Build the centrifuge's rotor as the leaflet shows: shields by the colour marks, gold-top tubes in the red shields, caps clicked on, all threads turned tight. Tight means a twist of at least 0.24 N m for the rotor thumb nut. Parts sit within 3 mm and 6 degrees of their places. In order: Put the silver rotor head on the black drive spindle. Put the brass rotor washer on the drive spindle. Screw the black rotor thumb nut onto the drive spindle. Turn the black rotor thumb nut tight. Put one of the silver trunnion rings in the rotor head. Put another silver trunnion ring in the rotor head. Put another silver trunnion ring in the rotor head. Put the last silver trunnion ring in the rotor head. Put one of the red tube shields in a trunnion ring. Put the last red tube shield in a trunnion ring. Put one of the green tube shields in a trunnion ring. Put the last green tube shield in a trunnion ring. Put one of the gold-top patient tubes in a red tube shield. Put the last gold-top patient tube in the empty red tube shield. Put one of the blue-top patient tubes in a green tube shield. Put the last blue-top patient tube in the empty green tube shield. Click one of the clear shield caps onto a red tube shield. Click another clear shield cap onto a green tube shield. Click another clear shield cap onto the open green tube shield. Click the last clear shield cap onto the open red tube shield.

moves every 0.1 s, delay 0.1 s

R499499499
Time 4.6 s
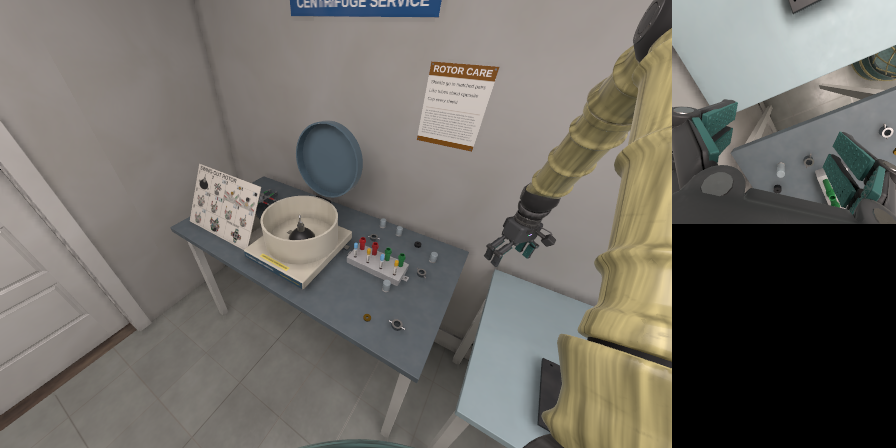C538 R639656403501600500404501471112e602502340

R490496498500499500500
R476490495500497500500
R463483493500495500500
R454479491500494500500
R450478490500494500500
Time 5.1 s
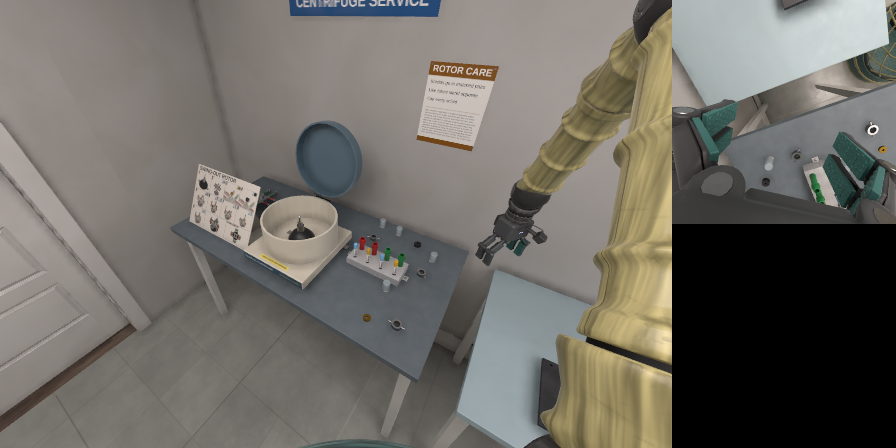C538 R627651400501600500406501466112e597497338

R450479490500494500500
R451480491499494501500
R452481491499494501500
R452481492500493501500
R451479491500493500500
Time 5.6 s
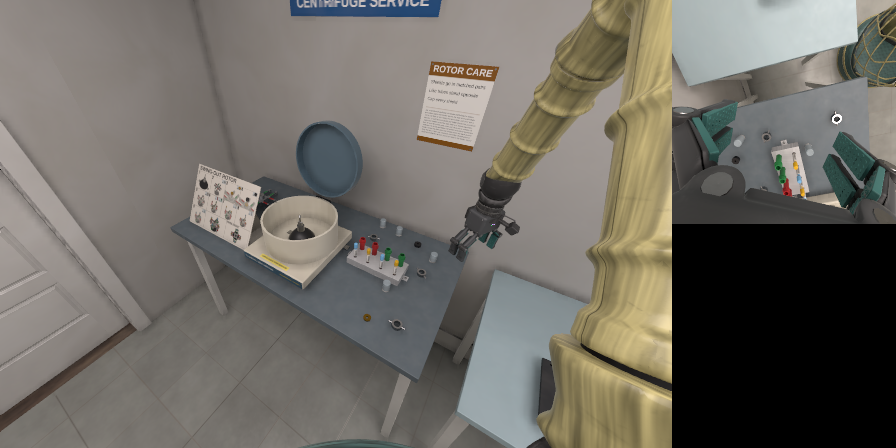C538 R600640396501600500411501455112e581484332

R450479490499494500500
R450479490499494501500
R451480491500494501500e470483483
R452480491500494501500
R451480491499493501500
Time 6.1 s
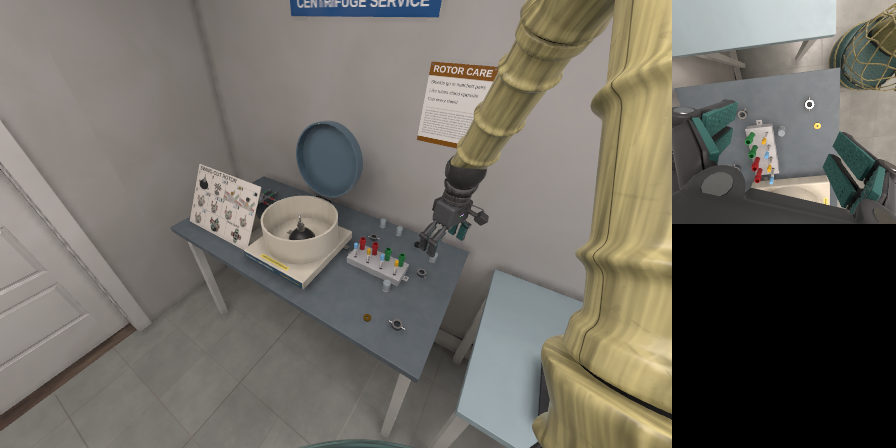C538 R574629391501600501416501445112e564474324

R451479491500493500500
R451480491500494500500
R451479491500494501500
R452480491499494501500
R453480492499494501500
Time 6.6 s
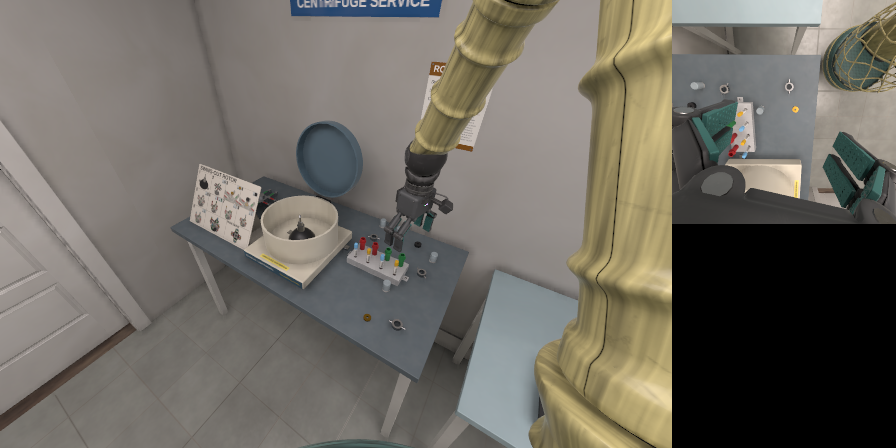C538 R548618386501600501424501435112e548466313

R458483493500495501500
R467486494
R481492496
R493497499
hold
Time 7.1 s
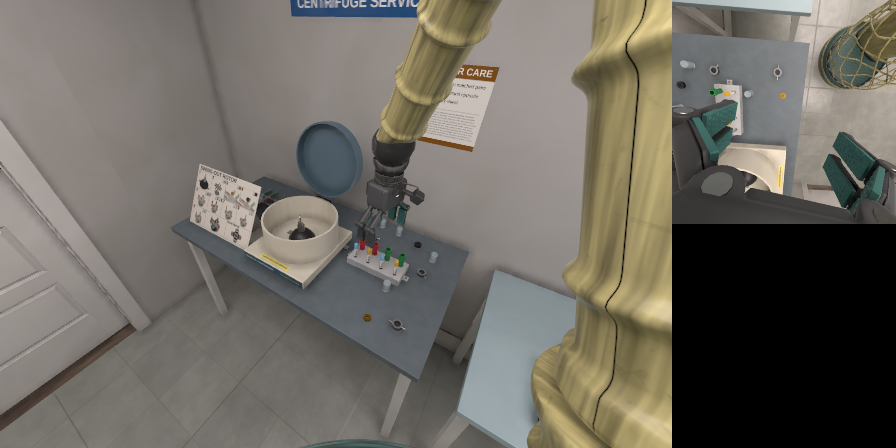C538 R531611383501600501427501431112e539462305

hold
hold
B500500504
B500500515
R499500500 B500500530
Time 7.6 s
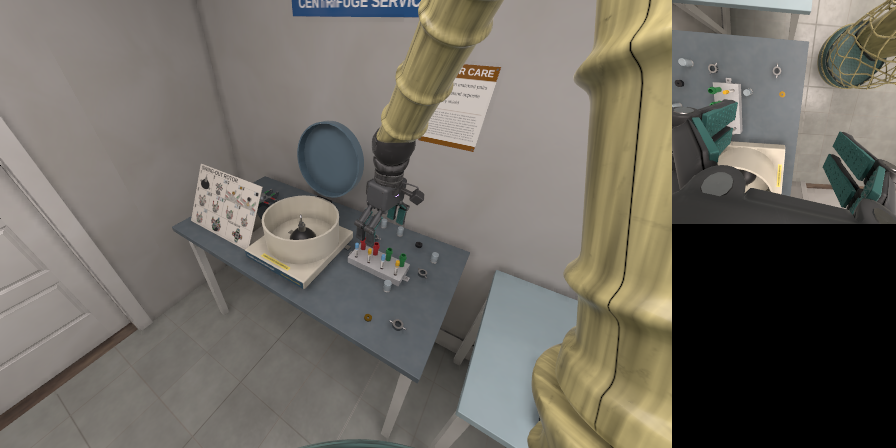C538 R531611383500600501427500431112e540462305

R497500500 B500500544
B500500556
B500500564
R499500500500499500500 B500500570
R499500500 B500500572
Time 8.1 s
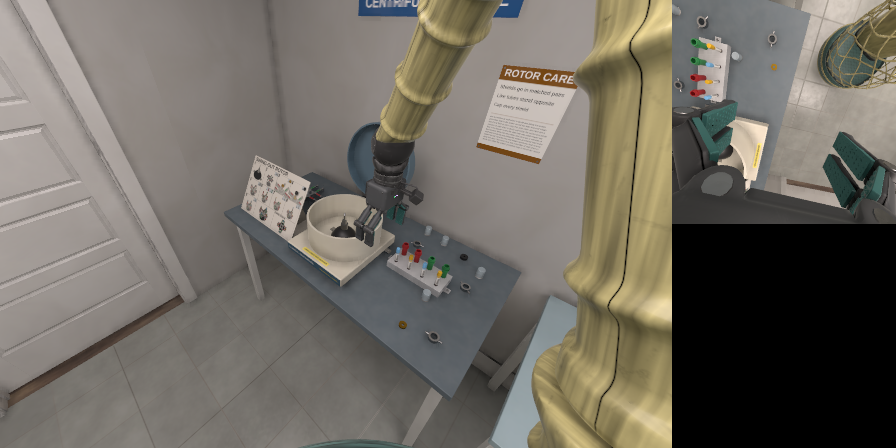C538 R530611383500600501427500431112e541462304

B500500571
B500500565
B500500557
R501499499 B500500546
B500500532
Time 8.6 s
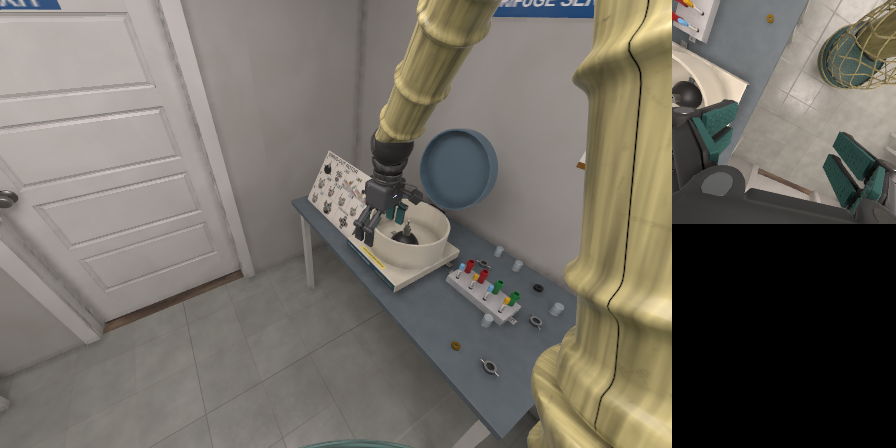C538 R530611383500600500428500431112e541463305

R502500500 B500500518
R502500499 B501500506
R502500499500501500500e496500499 B504500500
B509500499
R499500501 B513500499
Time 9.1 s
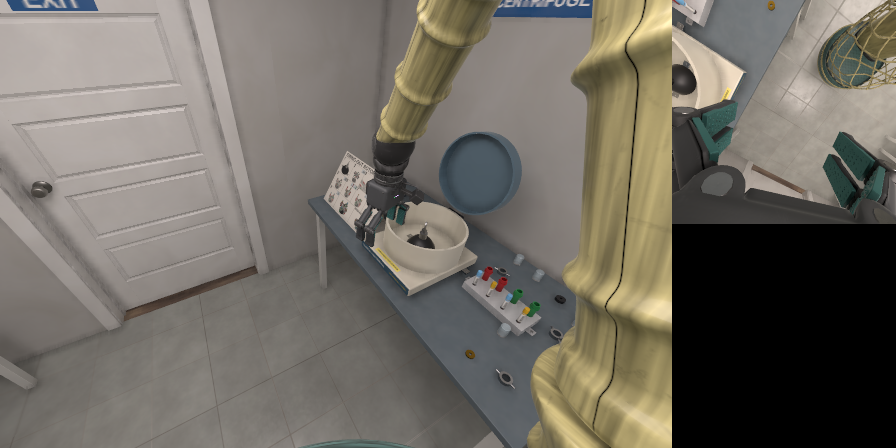C538 R531611383500600501427500431112e538462305

B517500499
B522500499
B527500500
B531500500
B535500500
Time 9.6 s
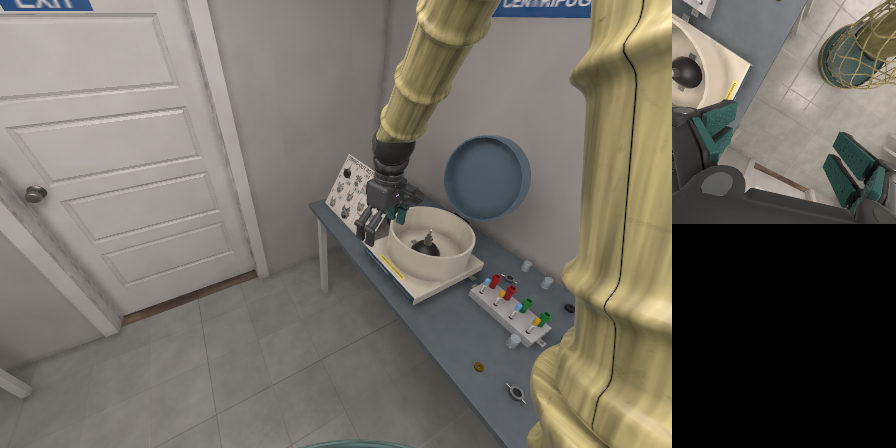C538 R531611383500600501427500431112e538462304

B539500500
B543500500
B547500500
B550500500
B553500501
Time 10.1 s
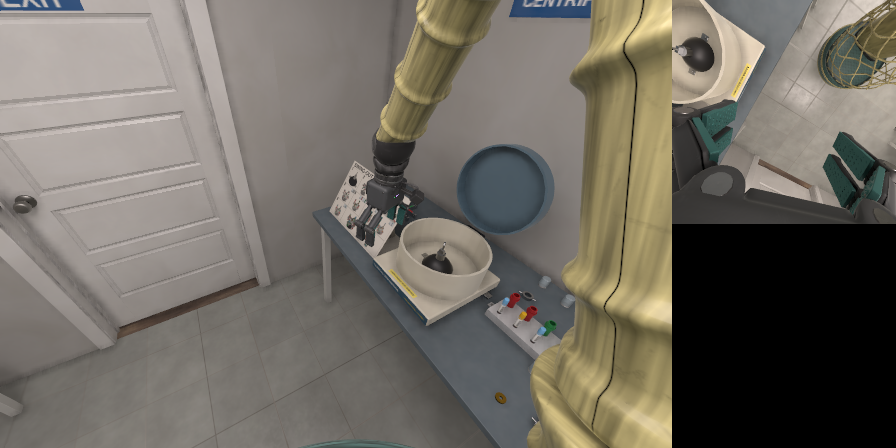C538 R531611383500600501427500431112e539462302

B556500501
B559500500
B561500500
B564500500
B566500500
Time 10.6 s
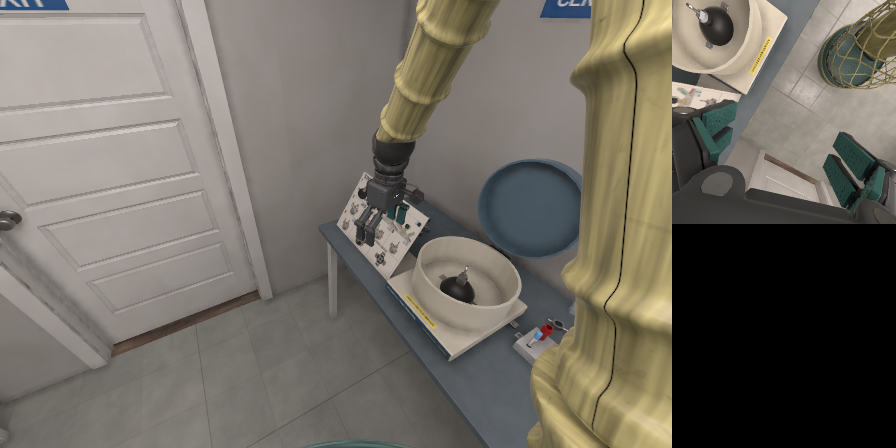C538 R531611383500600501427500431112e538462305

B568500500
B569500501
B570500501
B572500500
B571500500
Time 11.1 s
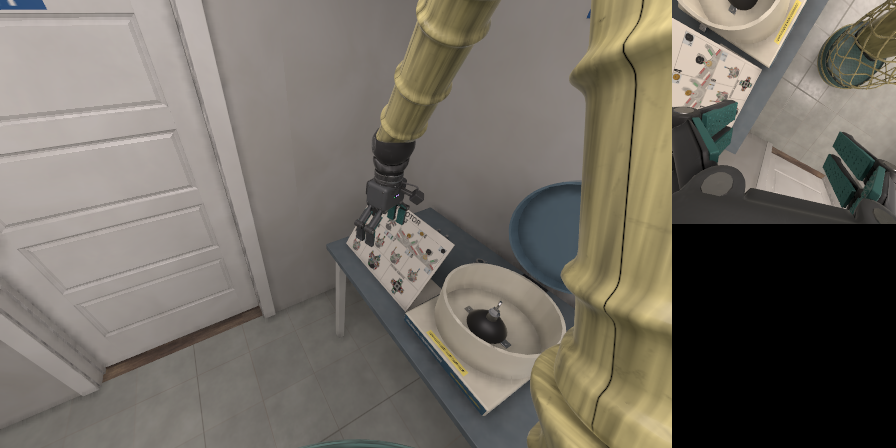C538 R531611383500600501427500431112e538462305

B570500501
B572500500
B571500500
B571500501
B569500501
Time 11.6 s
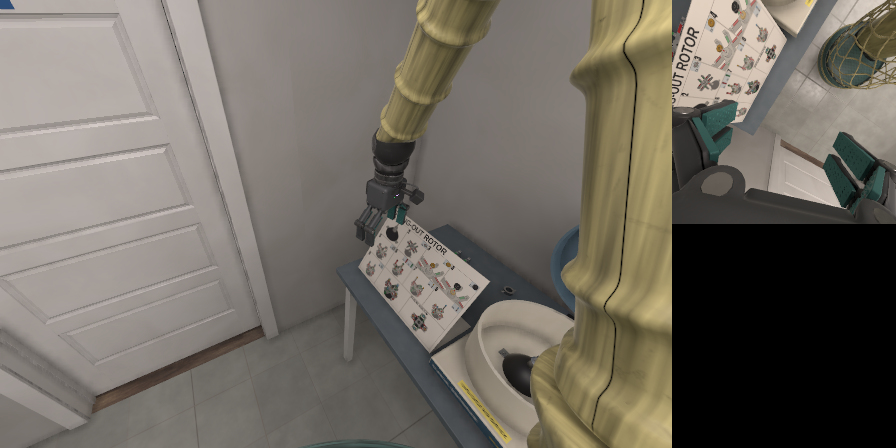C538 R531611383500600500427500431112e539462301

B568500500
B566500500
B564500500
B563500500
B561500500
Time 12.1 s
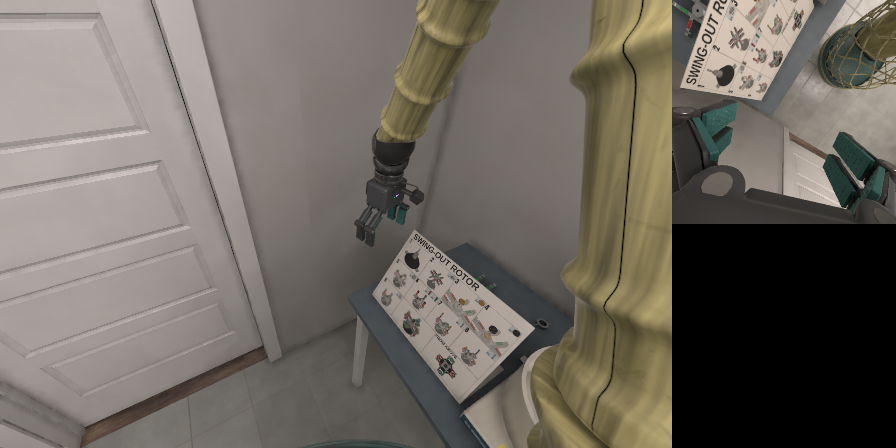C538 R531611383500600500427500431112e538462305

B558500501
B555500501
B552500500
B549500500
B545500500
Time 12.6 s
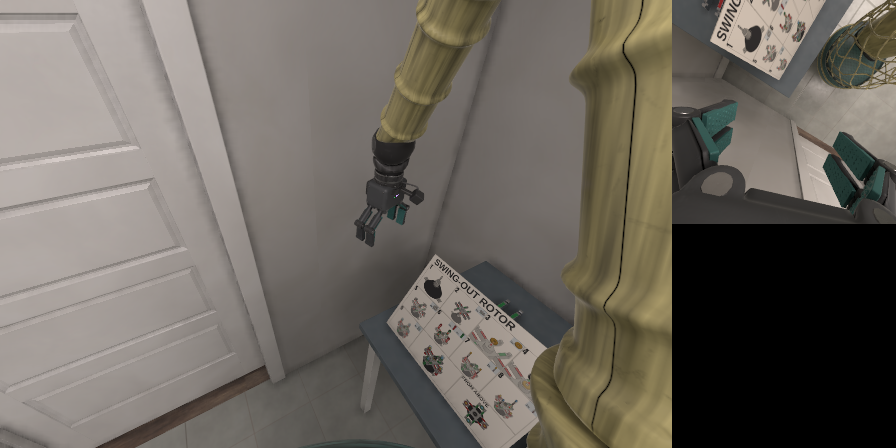C538 R531611383500600500427500431112e539462302

B542500500
B537500500
B534500500
B529500500
B525500500
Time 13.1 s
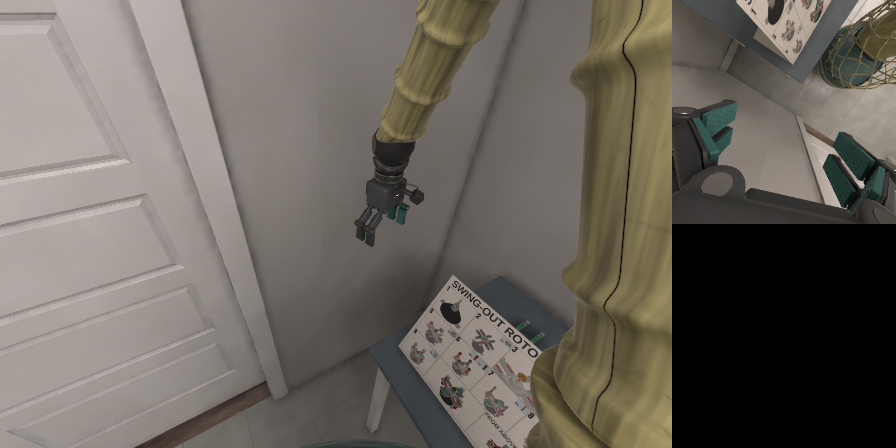C538 R531611383500600500427500431112e539462303

B521500500
B516500500
B511500500
B507500500
hold
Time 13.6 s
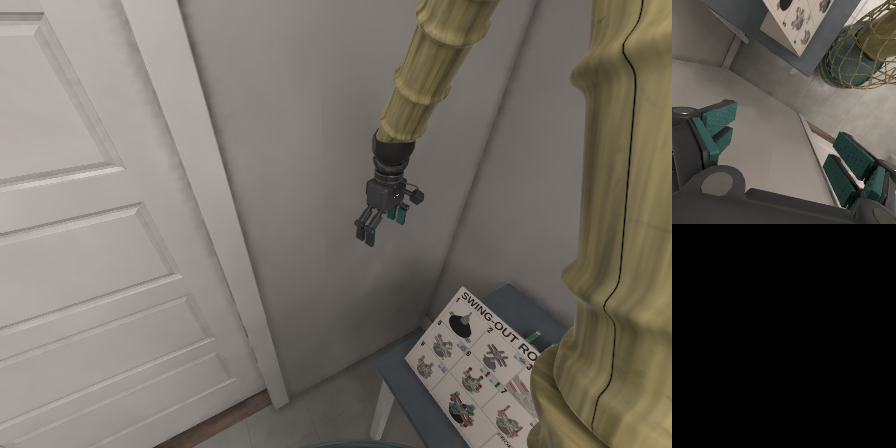C538 R531611383500600500427500431112e538462304

B500500496
B500500489
B500500481
B500500473
R501500500 B500500466
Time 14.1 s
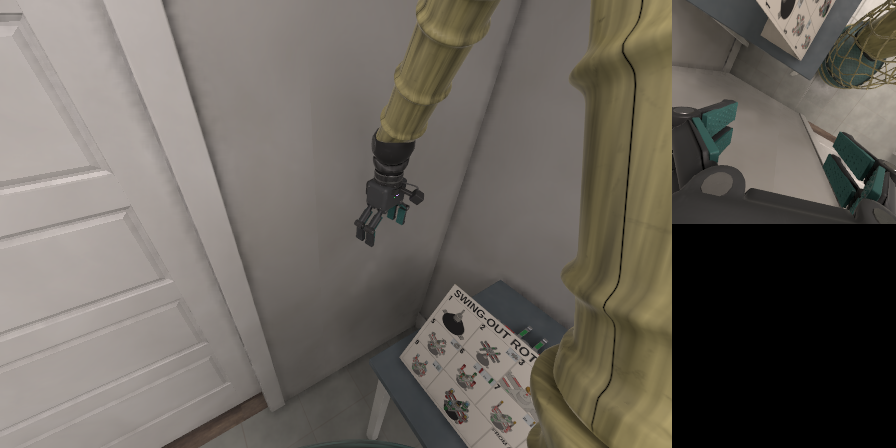C538 R531611383500600500427500431112e537462305

B500500458
R501499499 B500500452
B500500446
B500500441
B500500435
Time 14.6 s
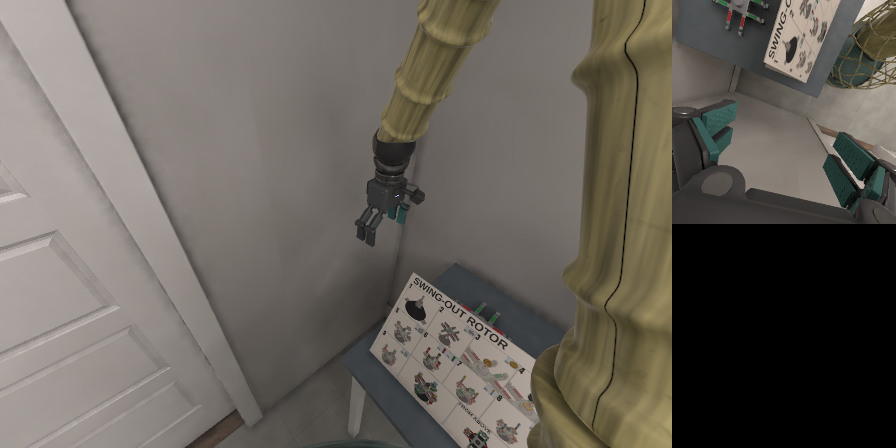C538 R531611383500600500427500431112e538462305

R501500499 B500500430
B499500426
B499500422
B500500421
B500500418
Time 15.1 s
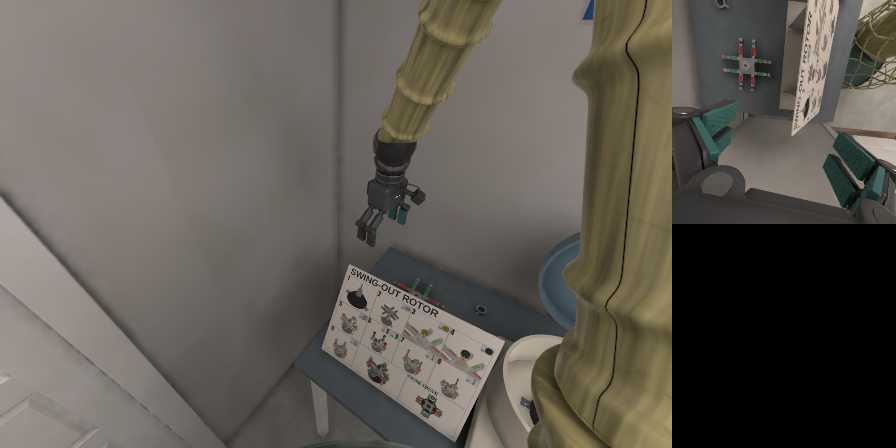C538 R531611383500600500427500431112e536462306

B500500416
B500500416
B500500417
B500500417
B500500420
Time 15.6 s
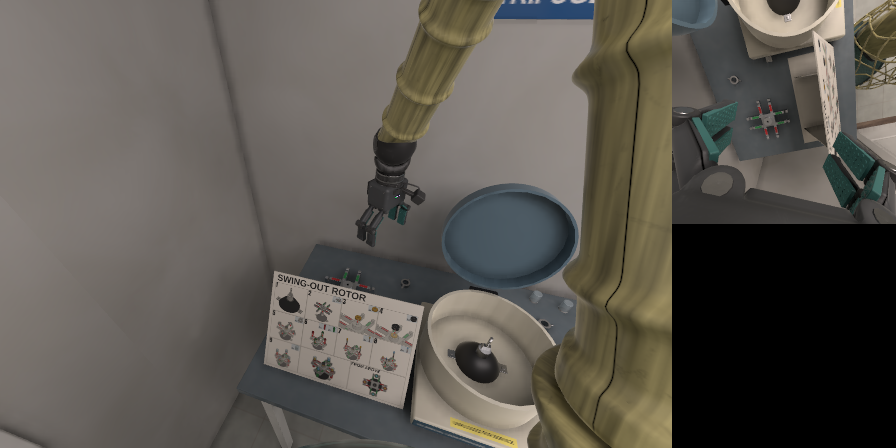C538 R531611383500600500427500431112e539462305

B500500422
B500500424
B500500428
B500500433
B500500437
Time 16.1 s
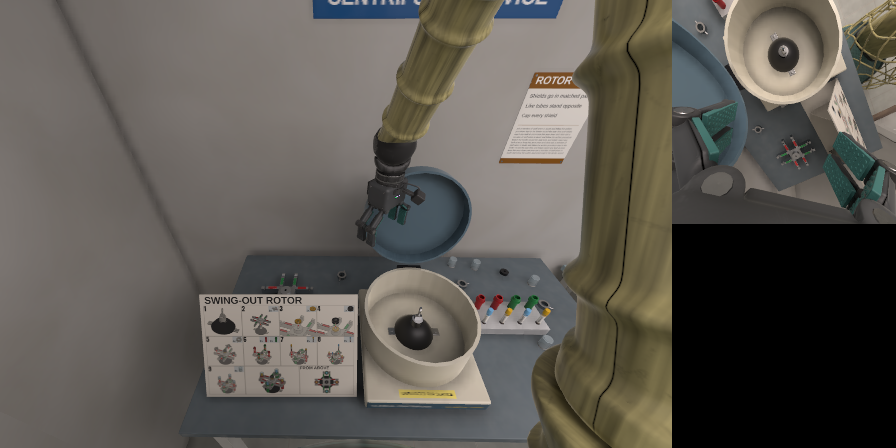C538 R531611383500600500427500431112e536462306

B500500442
R499500500 B500500448
B500500455
B500500461
R498499500 B500500469
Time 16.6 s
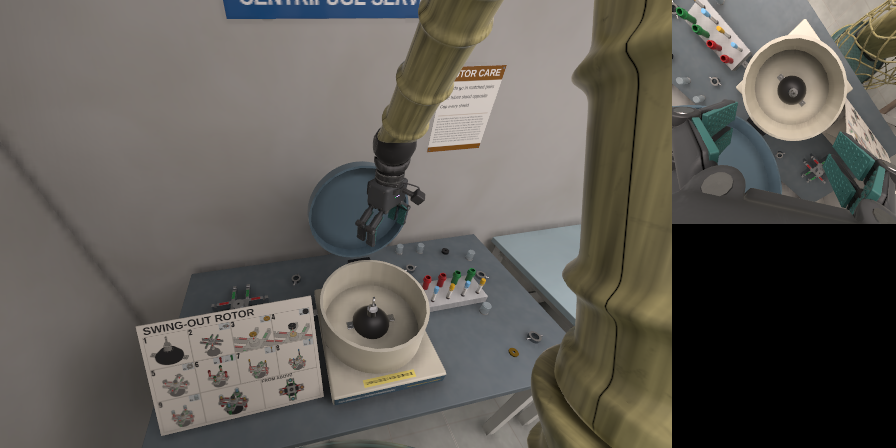C538 R531611383500600500427500431112e539462305

B500500476
B500500484
R498500500 B500500491
hold
hold
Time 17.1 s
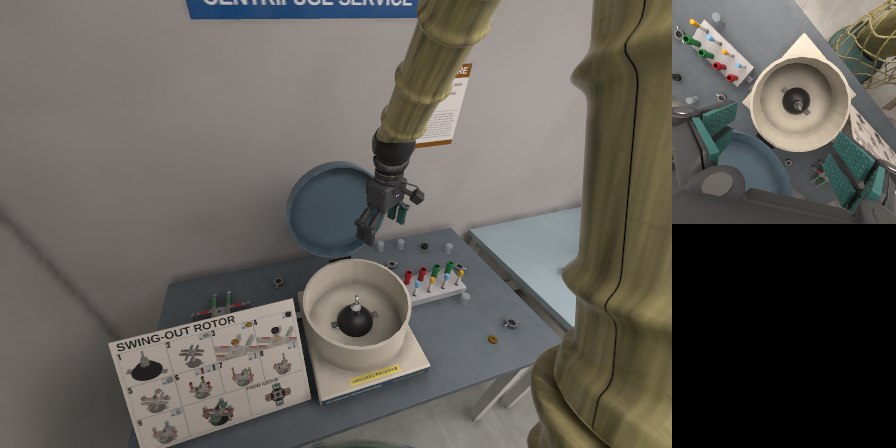C538 R531611383500600500427500431112e538462305

hold
hold
hold
R486502500500494500460
R472504500500488500460
R462505501500485500460
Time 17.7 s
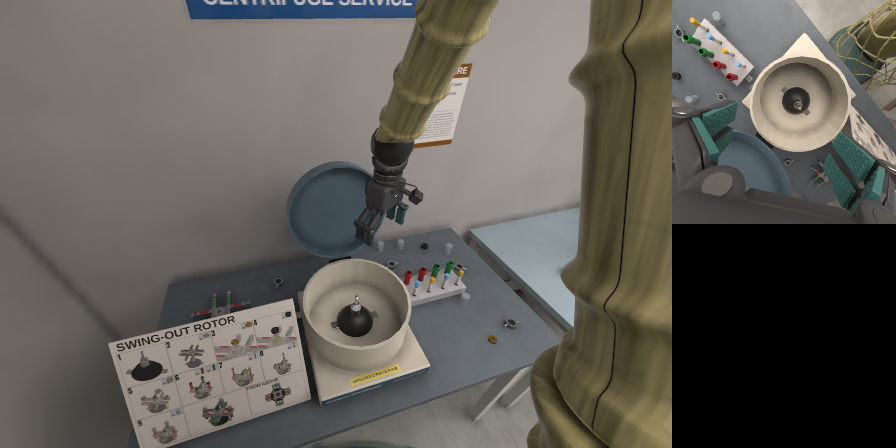C538 R530611383500600500428500431112e538463305

R457506501500483500461
R456507501500482500500
R456508501500482501500
R457510501500481501500
R457511501500481501500
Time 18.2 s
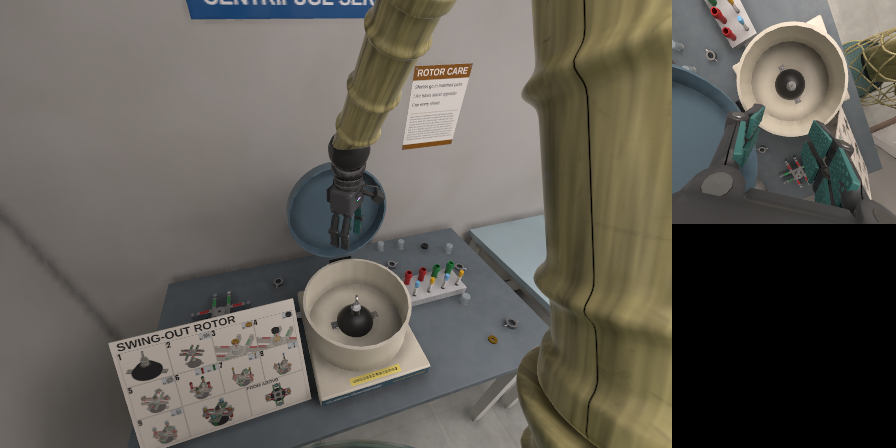C538 R506615384500600500456500410060e531466310

R458512500500482501500
R457513501500482501500e482512513
R458515501500481500500e480514514
R458516501501481500500
R459516501501482501500
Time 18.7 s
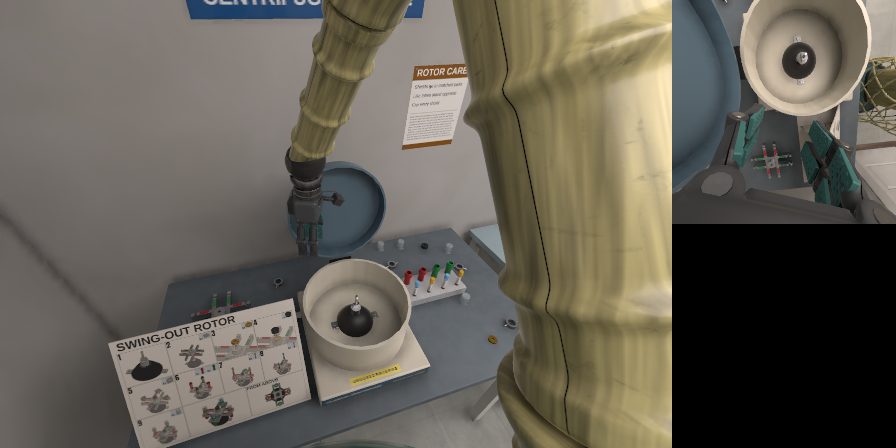C538 R485622385500600500486500401060e521473318

R460518500500482501500
R460518501500482501500
R460519501500482501500
R461520501500482501500
R462521500501482501500
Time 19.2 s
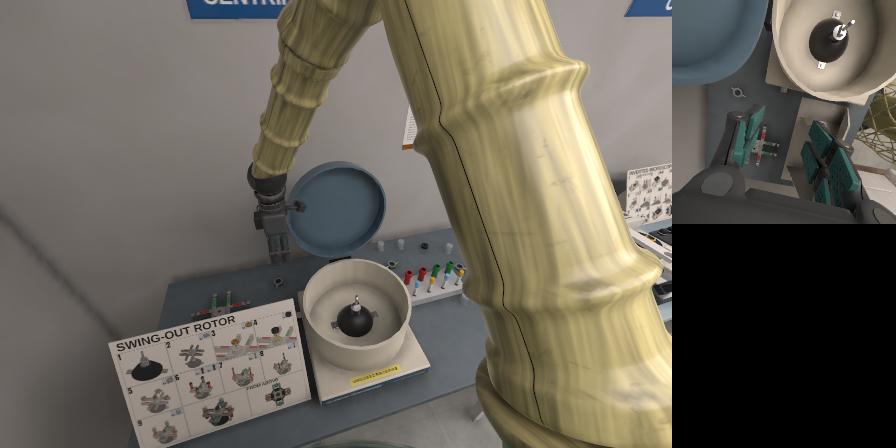C538 R461632385500600500524500403060e512483327

R462522500501482501500
R462522501500482500500
R462523501500482500500
R463524501501481501500
R464525501501481501500e479528512
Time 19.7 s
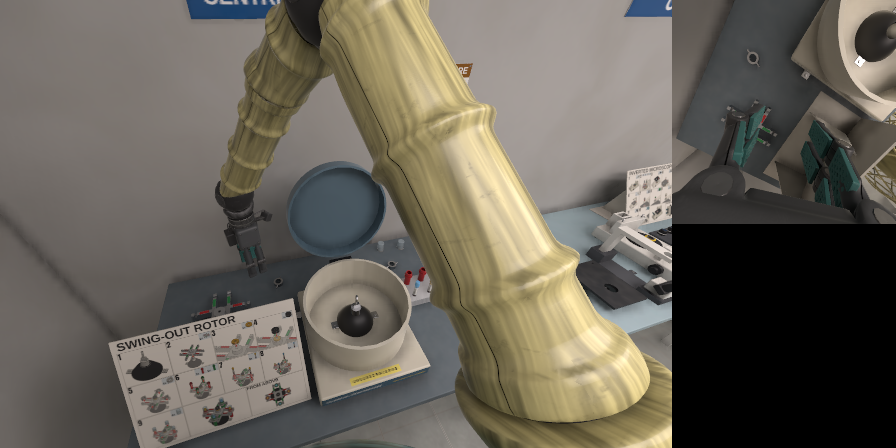C538 R442643386501600499553499415060e501497336

R465526501500482501500e478530512
R465527501500482501500e480532512
R466528501501482500500e481533512
R468530501501482500500e482535512
R469531501501482501500e483535511
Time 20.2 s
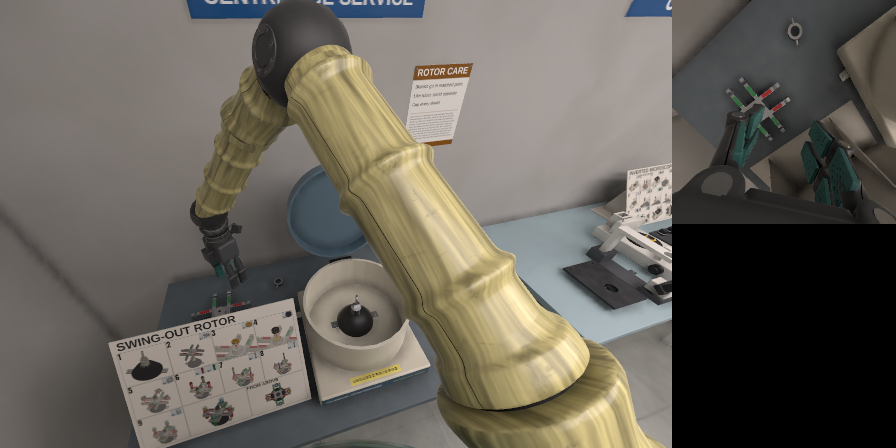C538 R420659387501600499581499442060e490514343

R472533500500482501500e483537510
R473534500500482501500e484538509
R476536501501482501500
R480538501501483501500
R488535501501489501500e496537512
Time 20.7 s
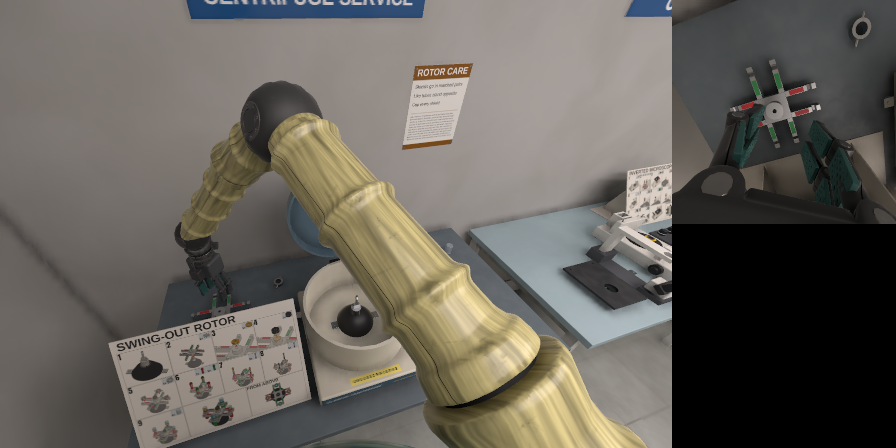C538 R405677387500600499596499473060e481535348

R494530500e501531512
R499523500
R501517500
R500509500
R500502500500500500500
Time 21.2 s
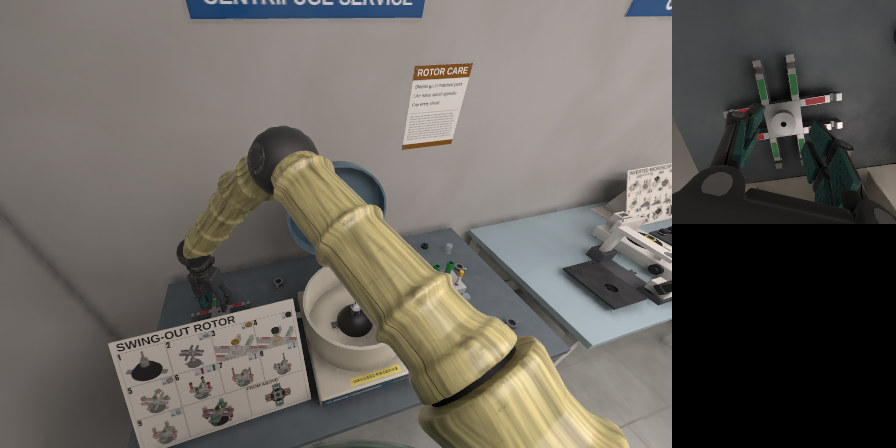C538 R401693387500600500599500483060e479550352

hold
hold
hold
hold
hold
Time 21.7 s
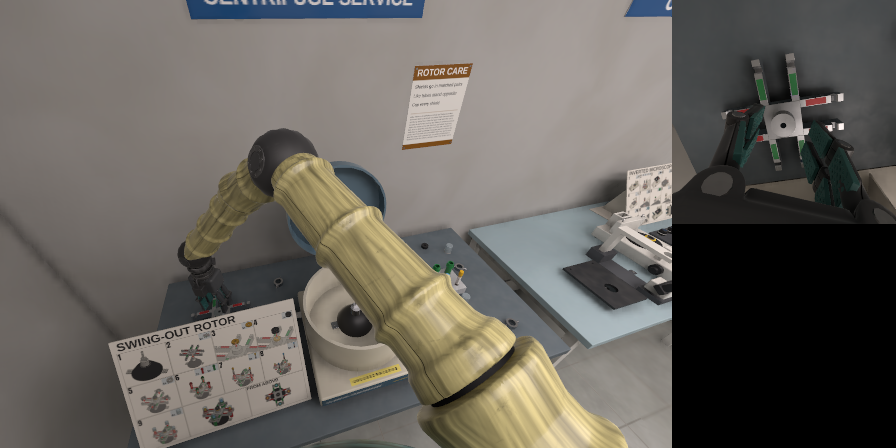C538 R401693387500600500599500483060e479551353

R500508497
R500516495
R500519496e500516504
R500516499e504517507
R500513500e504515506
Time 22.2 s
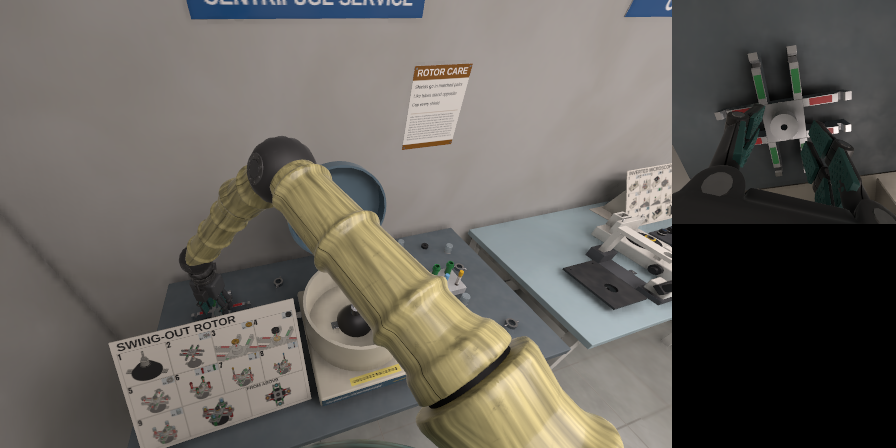C538 R401698386500600500599500483060e479555353

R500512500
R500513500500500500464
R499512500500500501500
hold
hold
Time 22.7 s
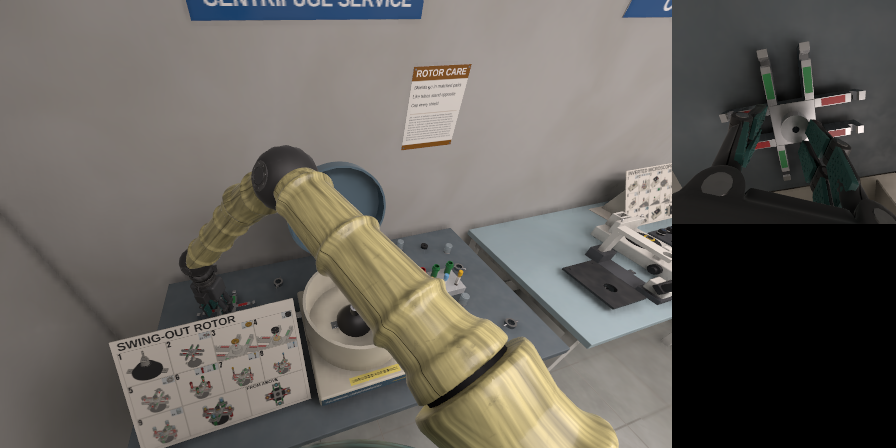C538 R401700386503600500598497483044e479558355

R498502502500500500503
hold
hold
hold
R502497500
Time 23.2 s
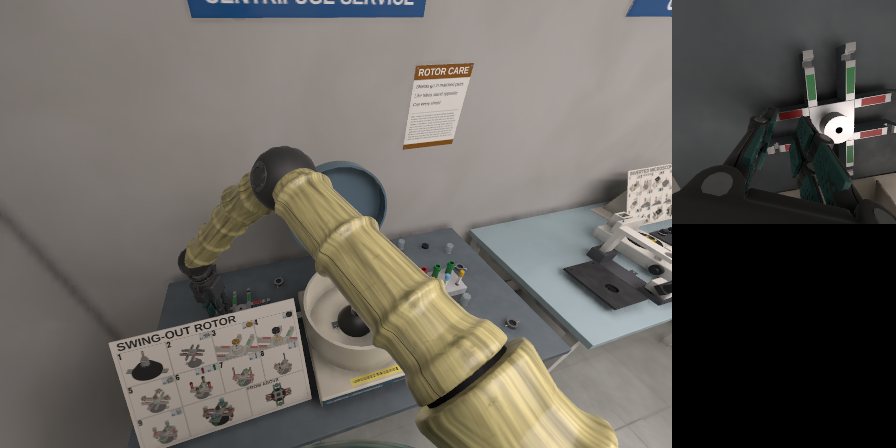C538 R402701386504600499598496483028e479558354

R501498500500500501532
R500491501501500502500
R503483503501499504500
R510482514500495503500
R518485524500491501500
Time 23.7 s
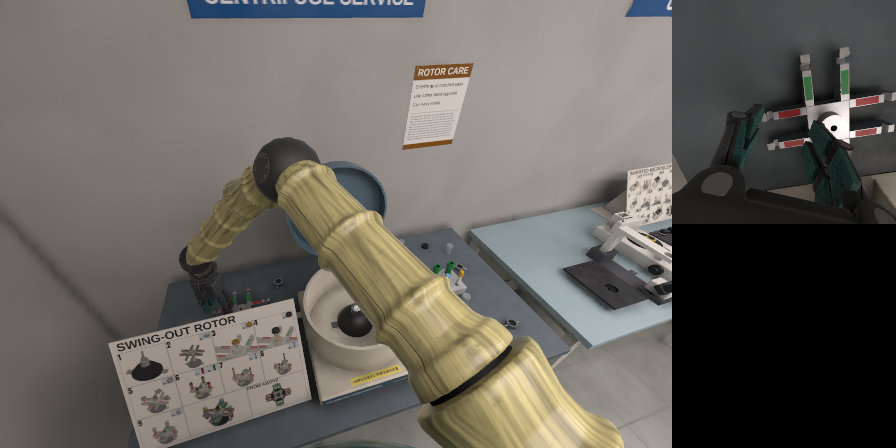C538 R402696387500600500599500483060e482554355

R523479517500487500500
R521473499500485500500
R510486485500488500500
R499506480500492500500
R495519487
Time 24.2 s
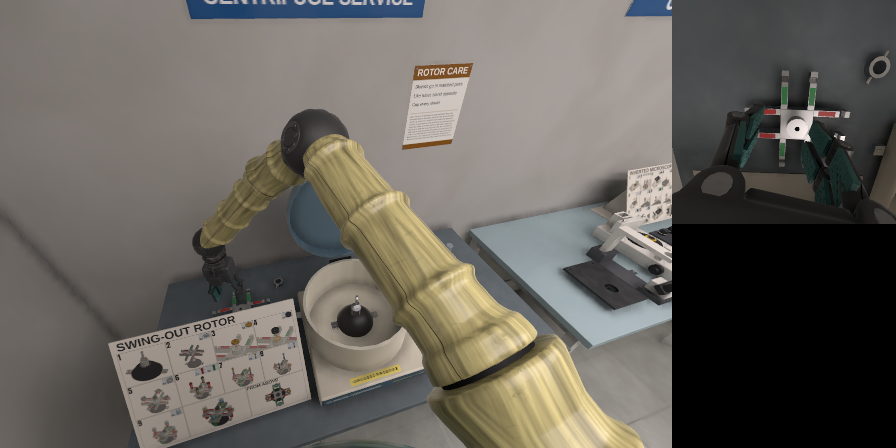C538 R411686391499600501600501505060e492545359

R498518497
R501509500
R501502499500500500500
hold
hold
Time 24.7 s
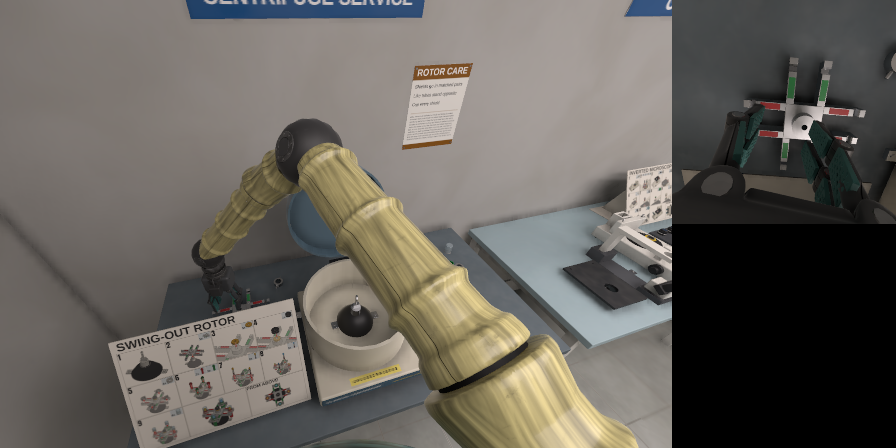C538 R410693387499600500600501508060e490548358

hold
hold
hold
hold
hold
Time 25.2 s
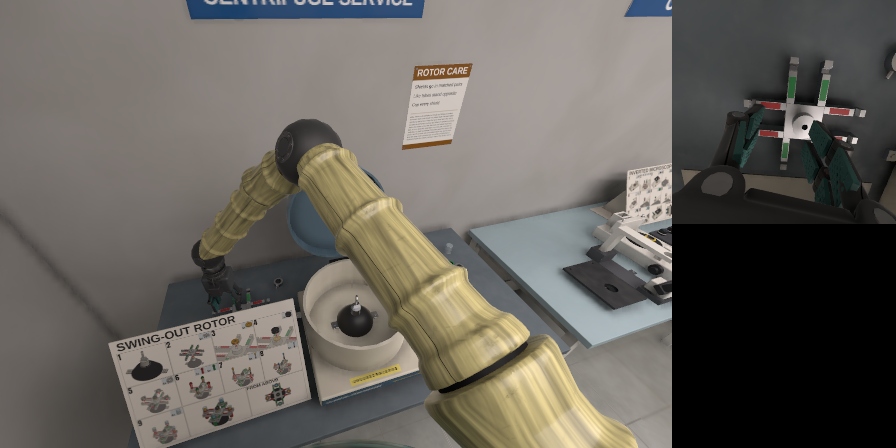C538 R410693387499600500600501508060e489549359

R499486502500495500500
R501474503500491500500
R513478503500487500500
R525493500500485500500
R522507500500487500500
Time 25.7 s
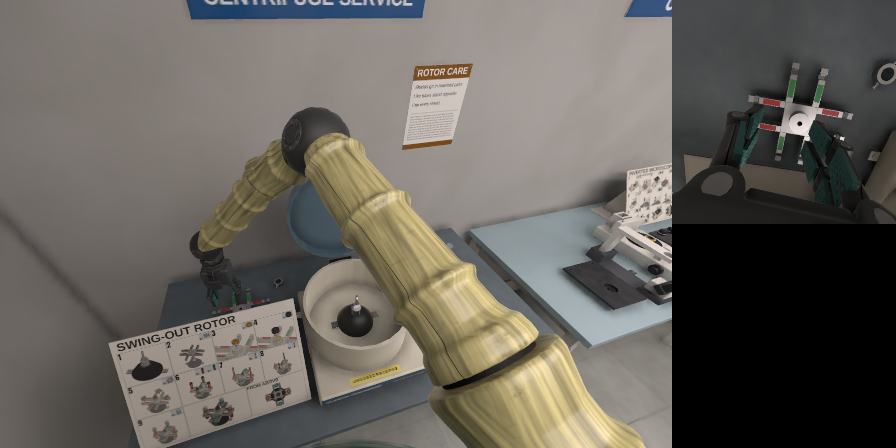C538 R412686388499600500598501521060e494544360

R513516500500491500500
R505519500
R501515500
R500508499
R500502500500500500500
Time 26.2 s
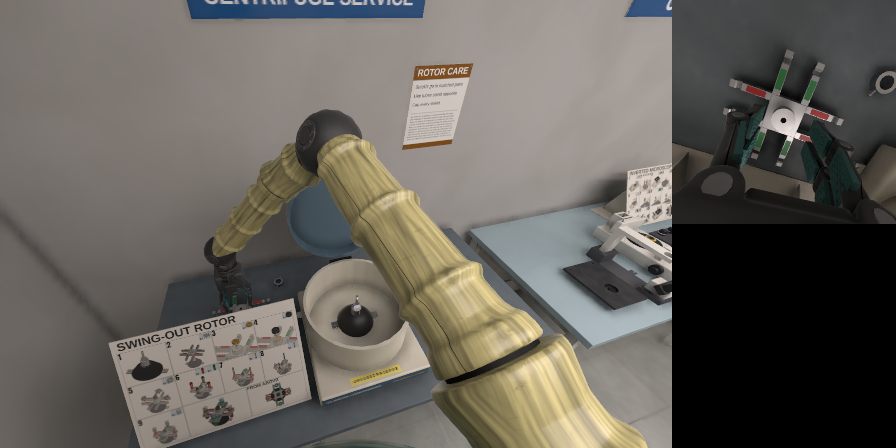C538 R419691388499600500594501534060e498546362

hold
hold
hold
hold
hold
R499509499
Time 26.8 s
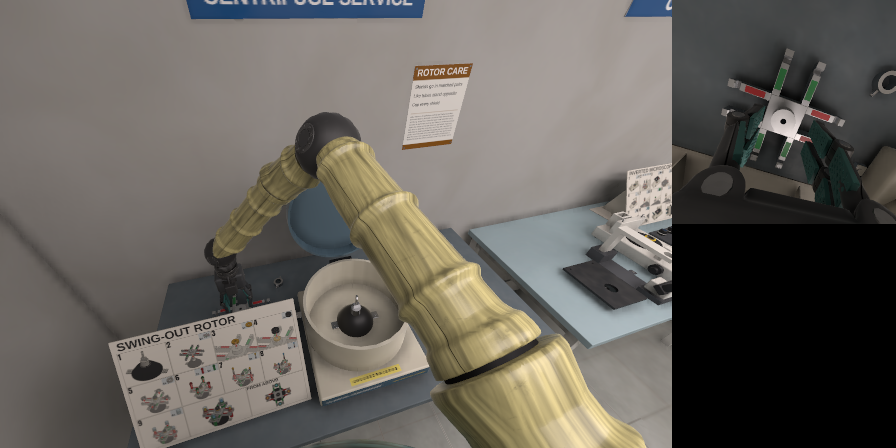C538 R419693388499600500594501534060e498547362

R499517499
R499520500
R499517500
R500514499
R500511499
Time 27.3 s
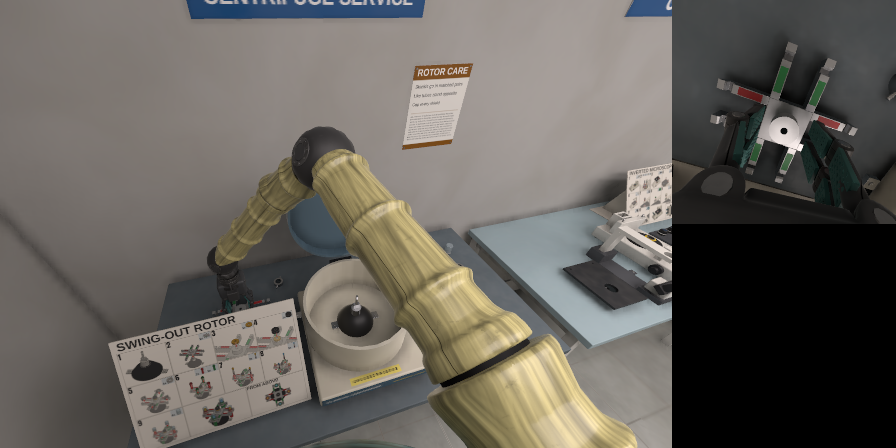C538 R419701388499600500594501534060e496553363

hold
R500502500
hold
R500500500500500500464
hold
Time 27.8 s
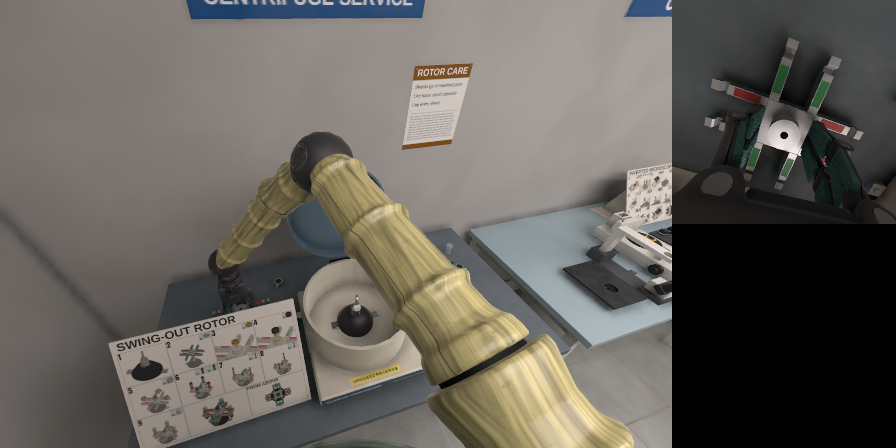C538 R419703388499600500594501534060e495555363

hold
hold
hold
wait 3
R502484500
R504467500
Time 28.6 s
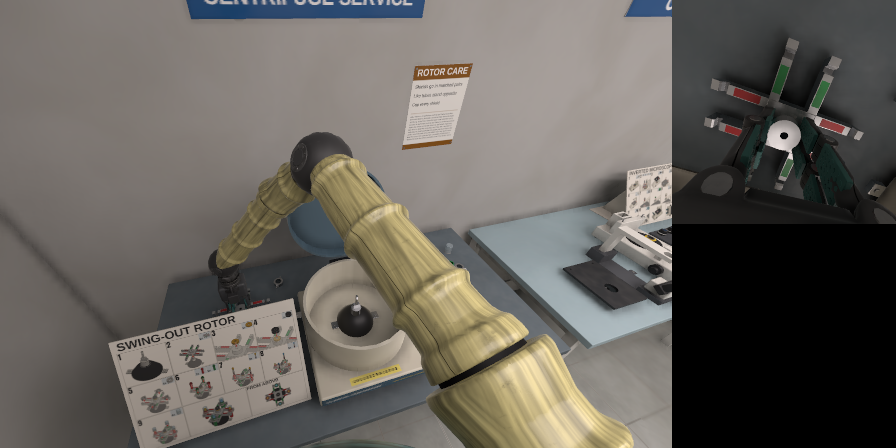C538 R419704388499600500594501534035e495556363

R506452501e518465500
R510445500
R512443501
R513445500
R514446498
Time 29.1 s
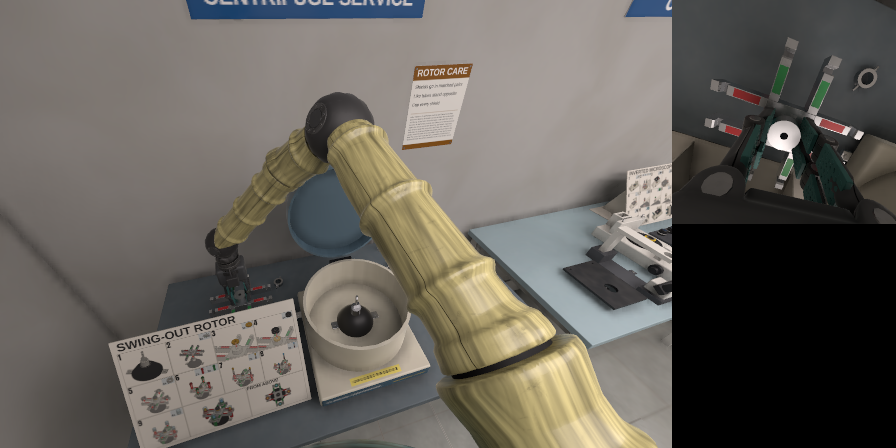C538 R422684388499600500594501534035e504537362

R516445497
R517446496
R518446496
R520448494
R521449493
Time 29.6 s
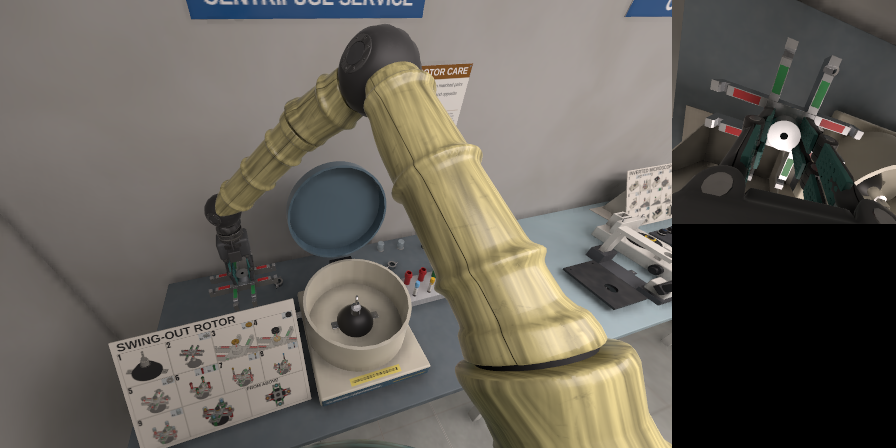C538 R432653387499600500594501534035e518516357

R524450492
R526451492
R530453491
R533456490
R537461489
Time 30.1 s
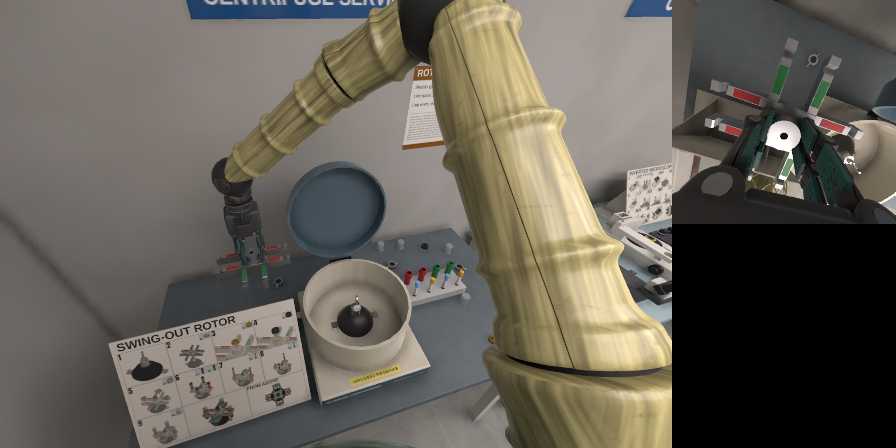C538 R445629382499600500594501534035e536498349

R542467488
R546476488500501500500e548483485
R549484489
R551494491
R551504493
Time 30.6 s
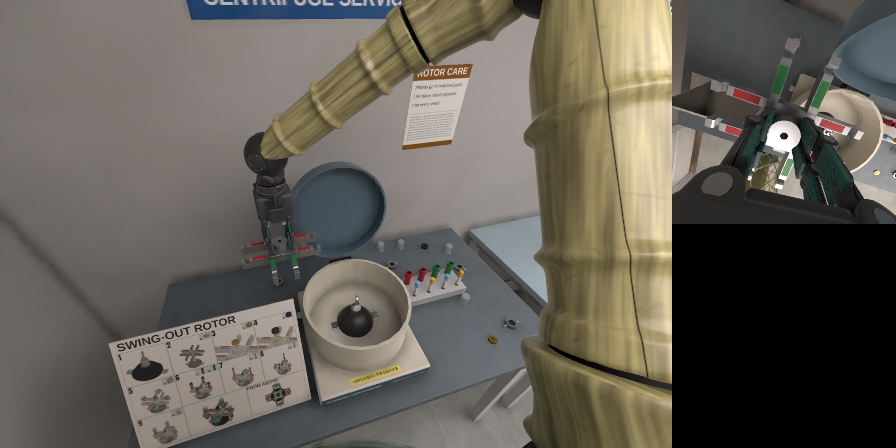C538 R468614376499600501594501533035e561487340

R550513495
R547519497
R545525499
R542528500
R540532501
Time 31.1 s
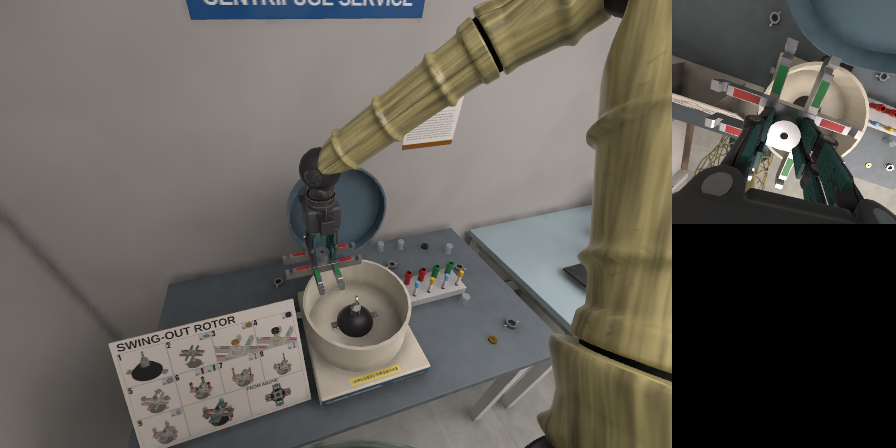C538 R495623374499600500594501533035e580488337

R537535503
R533537503500501499500
R529538504
R521534503
R512527501e497514512
